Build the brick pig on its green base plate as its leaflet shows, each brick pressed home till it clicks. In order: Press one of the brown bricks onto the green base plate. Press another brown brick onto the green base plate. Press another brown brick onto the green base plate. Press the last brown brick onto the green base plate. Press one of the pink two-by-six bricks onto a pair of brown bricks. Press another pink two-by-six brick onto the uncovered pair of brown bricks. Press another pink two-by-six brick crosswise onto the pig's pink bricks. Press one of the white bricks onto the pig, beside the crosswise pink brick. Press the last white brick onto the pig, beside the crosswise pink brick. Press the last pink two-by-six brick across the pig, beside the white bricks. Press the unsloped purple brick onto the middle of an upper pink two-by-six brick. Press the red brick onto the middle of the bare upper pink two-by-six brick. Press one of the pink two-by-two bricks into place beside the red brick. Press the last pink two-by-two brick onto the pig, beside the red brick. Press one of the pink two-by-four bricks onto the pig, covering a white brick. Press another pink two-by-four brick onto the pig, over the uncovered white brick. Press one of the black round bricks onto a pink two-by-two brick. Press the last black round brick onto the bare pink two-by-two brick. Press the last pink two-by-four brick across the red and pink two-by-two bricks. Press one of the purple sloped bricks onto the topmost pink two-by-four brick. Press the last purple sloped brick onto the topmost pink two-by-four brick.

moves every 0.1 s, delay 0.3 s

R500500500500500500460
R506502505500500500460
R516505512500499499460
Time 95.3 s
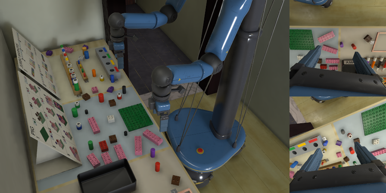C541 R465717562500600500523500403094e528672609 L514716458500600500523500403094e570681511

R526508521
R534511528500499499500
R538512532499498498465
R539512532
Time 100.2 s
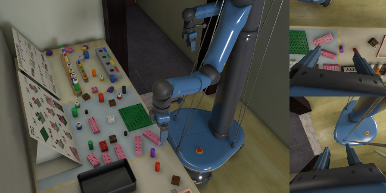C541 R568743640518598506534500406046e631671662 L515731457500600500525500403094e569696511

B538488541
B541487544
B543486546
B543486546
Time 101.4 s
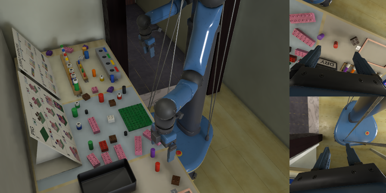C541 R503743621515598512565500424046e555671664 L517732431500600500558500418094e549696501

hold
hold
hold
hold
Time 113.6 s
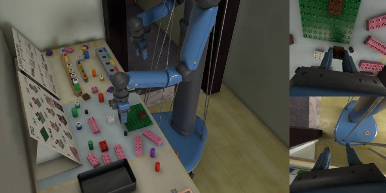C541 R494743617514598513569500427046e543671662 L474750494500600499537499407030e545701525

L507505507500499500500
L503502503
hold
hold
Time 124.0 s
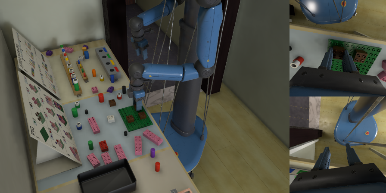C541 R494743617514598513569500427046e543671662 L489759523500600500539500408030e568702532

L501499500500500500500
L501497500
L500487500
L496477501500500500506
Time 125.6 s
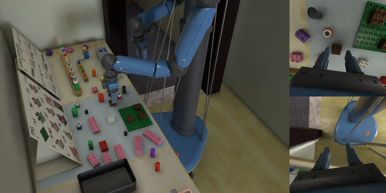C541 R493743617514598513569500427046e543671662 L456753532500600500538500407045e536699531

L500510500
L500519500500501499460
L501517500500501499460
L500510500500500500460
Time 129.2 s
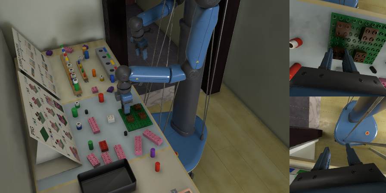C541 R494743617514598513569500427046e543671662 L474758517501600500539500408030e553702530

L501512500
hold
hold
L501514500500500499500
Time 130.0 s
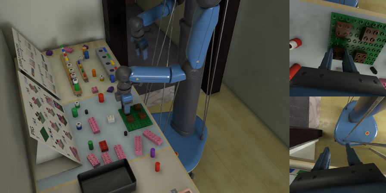C541 R494743617514598513569500427046e543671662 L474759517500600500539500408030e552702530

L501509500500500499510
L501502500500500500509
L501501500
hold
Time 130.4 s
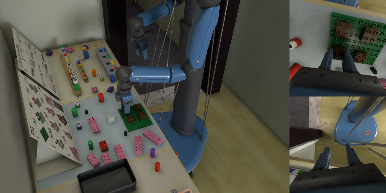C541 R494743617514598513569500427046e543671662 L474759517501600500539500408030e552702530

hold
L500497500
L500487500
L499477498500499500506
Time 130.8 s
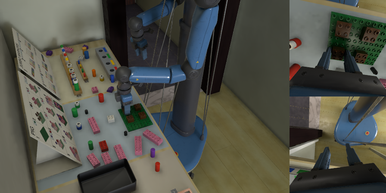C541 R493743616514598513569500427046e543671662 L474759517500600500539500408039e553702530

L497476489500492500500
L496480478500485500500
L496485473499482499500
L496490473499482499500
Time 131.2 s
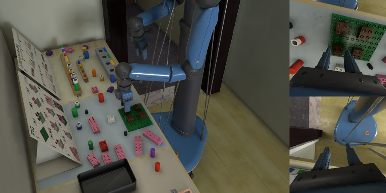C541 R494743617514598513569500427046e543671662 L474752516500600500541500409039e553702530

L497495473500482500500
L497497472500481500500
L497498473500481500500
L497499473499482500500
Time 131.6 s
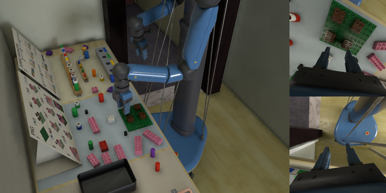C541 R494743617514598513569500427046e543671662 L473747504501600500564499423045e548702528

L498500473499482499500
L498501472500482499500
L498501472500481500500
L498501472500481501500
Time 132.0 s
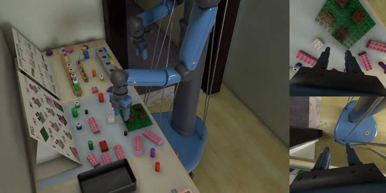C541 R494743617514598513569500427046e543671662 L472746492501600500583499444045e544701524

L499501472499482500500
L499501472499482500500
L500502473500482500500
L499502473500482500500
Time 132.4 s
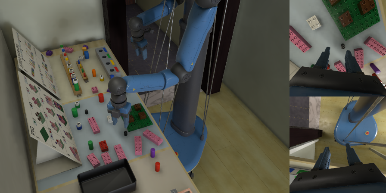C541 R493743617514598513569500427046e543671662 L471746480501600501595499470045e540700520

L499502473499481500500
L500503472499481501500
L501505473500482501500
L501507474500482500500
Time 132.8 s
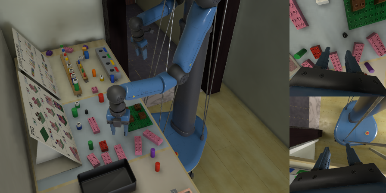C541 R494743617514598513569500427046e543671662 L471747467501600501600499497045e536698514

L501508476500484500500
L501509479499486500500
L500508485499489500500
L500506490500493500500
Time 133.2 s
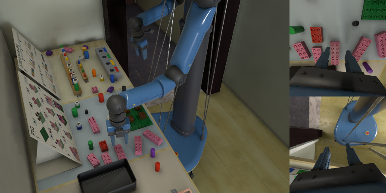C541 R494743617514598513569500427046e543671662 L472750456501600501597499525045e532695508

L500503495
hold
hold
hold
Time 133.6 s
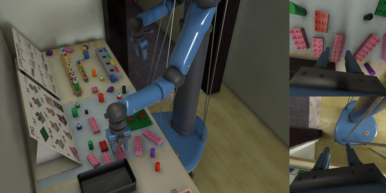C541 R493743616514598513569500427046e543671662 L472753449501600501592499539045e530693504

L501510501499499501500
L501519501499499501460
L501518501499500500460
L500510500499500500460
L500504500500500500500
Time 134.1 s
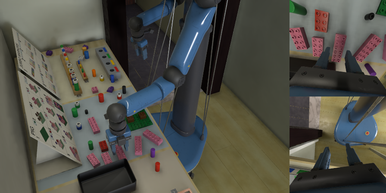C541 R493743617514598513569500427046e543671662 L472755450500600500592500539045e531694504

L500501500500500500463
L500500500
hold
hold
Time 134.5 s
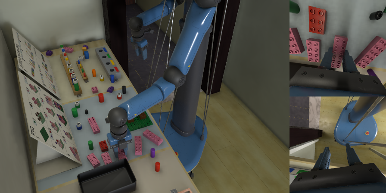C541 R493743616514598513569500427046e543671662 L473760450500600500592500539030e531694504

hold
L500490500
L501480503
L504476518
L507477535
L510479544
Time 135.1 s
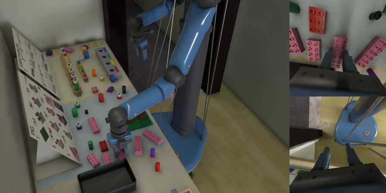C541 R493743616514598513569500427046e543671662 L473759450500600499592500539030e531694505

L512482547
L514487547
L515490547
L515493547
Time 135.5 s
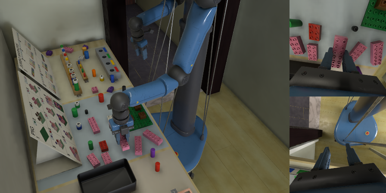C541 R493743616514598513569500427046e543671662 L475749462500600499592501539030e537698513

L516496548
L517499548
L518502547
L517506544
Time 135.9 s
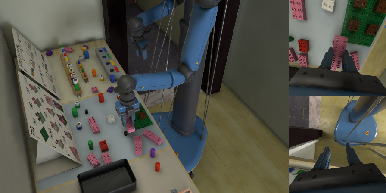C541 R493743617514598513569500427046e543671662 L481744483500600499592501539030e548701524

L515510539
L512511530501501500500
L510511522
L507509515
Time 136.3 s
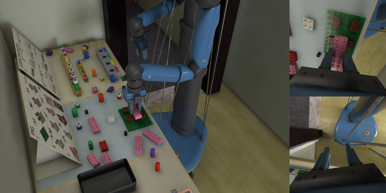C541 R494743617514598513569500427046e543671662 L488744504500600499592501539030e561702532

L504505509
L501502504
hold
hold
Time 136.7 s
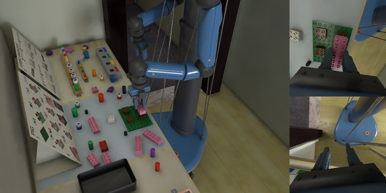C541 R494743617514598513569500427046e543671662 L492749514500600499592500539030e569702533

hold
L500504500
L500508500
L501507501
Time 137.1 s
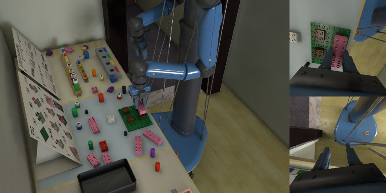C541 R493743617514598513569500427046e543671662 L492750515500600500592500539030e570702533

L500505500
L500505500
L500505500
L500507500
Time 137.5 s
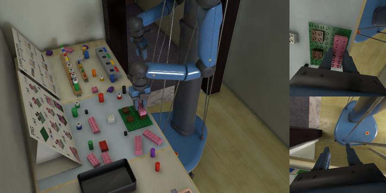C541 R494743617514598513569500427046e543671662 L492752516500600500592500539030e570702533

L500511500
L500514500501500500500
L501516500
L501515500
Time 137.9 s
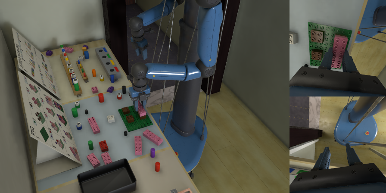C541 R494743617514598513569500427046e543671662 L492753515500600499592501539030e570702533

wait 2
L501508500500500500510
L501503500501500500508
L500501500
hold
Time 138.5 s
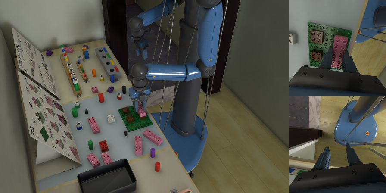C541 R494744617514598513569500427046e543671662 L492754515499600500592501539030e570702533

hold
L501498500500500500500
L500487500
L501477497500499500505
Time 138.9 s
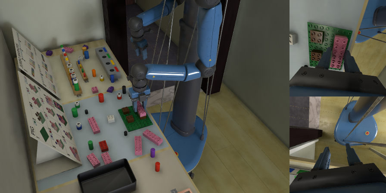C541 R493743617514598513569500427046e543671662 L492754515500600500592500539040e570702533

L506476481500494500500
L512481463500489500500
L516490453500486500500
L517500451500485499500
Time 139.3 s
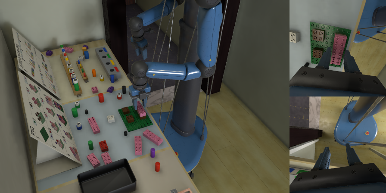C541 R494743617514598513569500427046e543671662 L492749515500600500592500539038e570702533

L517509451500484499500
L517514453499485500500
L516516458499487500500
L514516465499489499500
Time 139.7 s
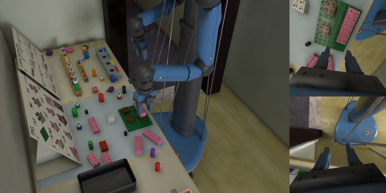C541 R494743617514598513569500427046e543671662 L499744497500600501583500556045e567702535

L510513474499492499500
L506510483499495500500
L503506491
L501502497500499500500
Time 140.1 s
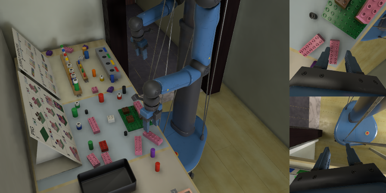C541 R493743617514598513569500427046e543671662 L506751479500600501570500572045e563702534

hold
hold
L500510501
L500519501499500500460
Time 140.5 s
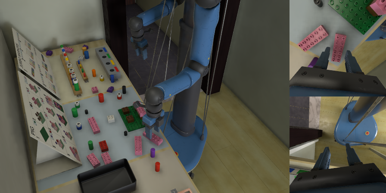C541 R494743617514598513569500427046e543671662 L508753474500600500566500575045e561702533

L500517501499500500460
L500510500500500500460
L500505500500500500460
L500502500500500500469
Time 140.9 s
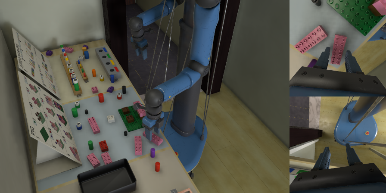C541 R494743617514598513569500427046e543671662 L508758474500600500566500575045e562702534

hold
hold
hold
hold
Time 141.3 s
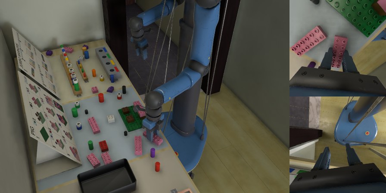C541 R494743617514598513569500427046e543671662 L508760474500600500566500575030e562702534

L500492500
L498482502500501500500
L487475512500506500500
L476472525500510500500
L469474532500512501500
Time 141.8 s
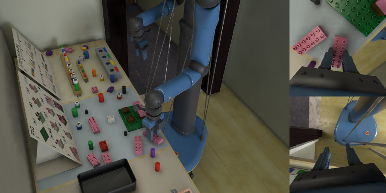C541 R494743617514598513569500427046e543671662 L508757474500600500566500575030e562702534

L466479534500513501500
L466486536501514500500
L467492537501514500500
L471500536501513500500
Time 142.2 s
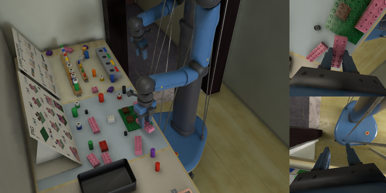C541 R494743617514598513569500427046e543671662 L497746485499600499577501564030e561702532

L475507535501511500500
L481511529501509500500
L487512522500507500500
L492510514500504500500
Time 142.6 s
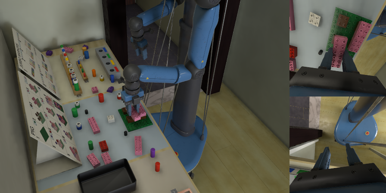C541 R493743616514598513569500427046e543671662 L483744500500600499588501547030e557702530

L496506508500502500500
L498503503
hold
hold
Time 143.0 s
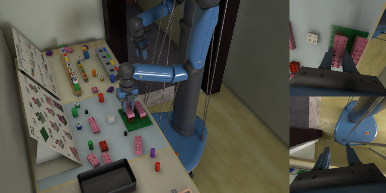C541 R493743617514598513569500427046e543671662 L478749509500600499592500540030e554702530

hold
L500503500501500500500
L500507500
L499507499
L499505500
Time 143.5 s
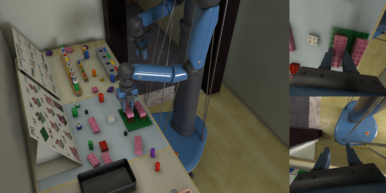C541 R494743617514598513569500427046e543671662 L477749509500600499592500539030e554702530

L500505500
L501506500
L500507500
L500511500
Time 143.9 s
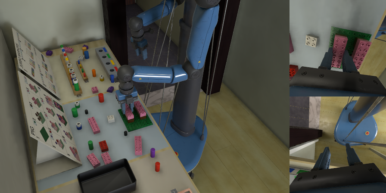C541 R493743617514598513569500427046e543671662 L477752509500600500592500539030e554702529

L500514500
L501516500
L501515500501501500500
hold
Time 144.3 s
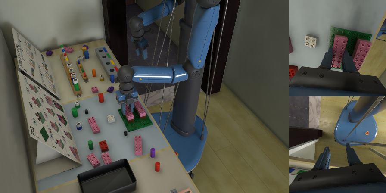C541 R494743617514598513569500427046e543671662 L477753509500600500592500539030e554702529

hold
L501508500501501500510
L501502500500501500508
L500501500
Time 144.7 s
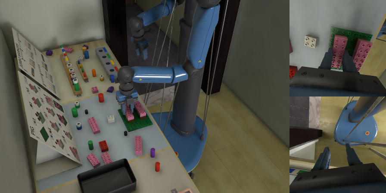C541 R494744617514598513569500427046e543671662 L477754509500600500592500539030e554702529

hold
hold
L501497501
L501487500
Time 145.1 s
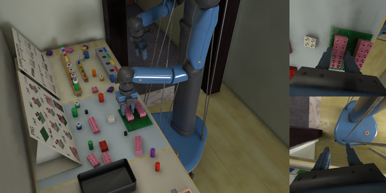C541 R493743616514598513569500427046e543671662 L477754509500600500592500539038e554703530

L497477498500500500507
L479478492500499500500
L460486485
L452495482501498499500
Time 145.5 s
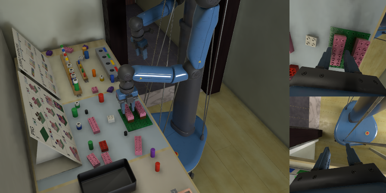C541 R494743617514598513569500427046e543671662 L477750509500600500592500538038e554702530

L451502481
L452507481500498500500
L454511482499498501500
L460514484499498501500
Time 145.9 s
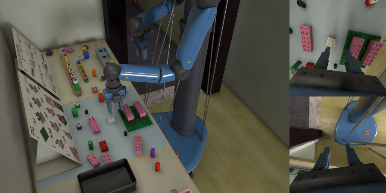C541 R493743617514598513569500427046e543671662 L461745502500600501591499540045e539700525

L468514487
L478511491
L487508495
L494504498500499501500
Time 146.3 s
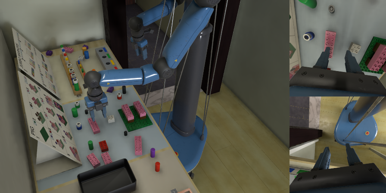C541 R493743617514598513569500427046e543671662 L442750494501600500590499543045e520693519

hold
hold
L501510500
L501520500500500500460
